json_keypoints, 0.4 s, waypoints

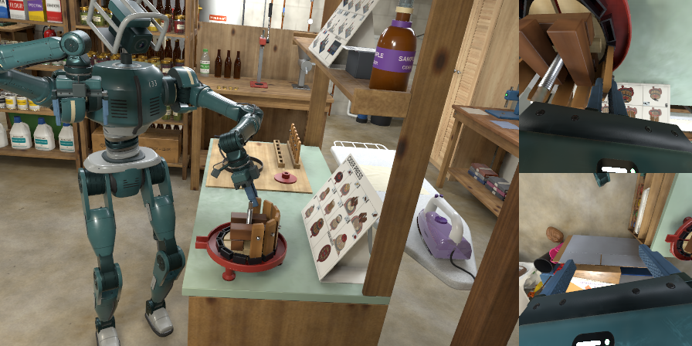R 372 -239 408, 0 0 -100, 26 97 0, 110. L 611 210 170, 31 31 -90, -69 72 1, 11. Base. Camera 1565 -489 798, -73 54 -41, 56 82 9
{"right": {"points": [372.6, -238.5, 528.4, 355.5, -301.6, 408.6, 389.1, -176.0, 408.2]}, "left": {"points": [573.1, 173.2, 277.8, 600.0, 221.1, 169.9, 621.4, 198.5, 169.7]}, "base": [0.0, 0.0, 0.000]}

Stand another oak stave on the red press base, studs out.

{"right": {"points": [372.6, -238.5, 528.6, 355.5, -301.6, 408.8, 389.1, -176.0, 408.4]}, "left": {"points": [573.2, 173.4, 277.8, 595.5, 225.9, 170.0, 625.9, 193.9, 169.7]}}
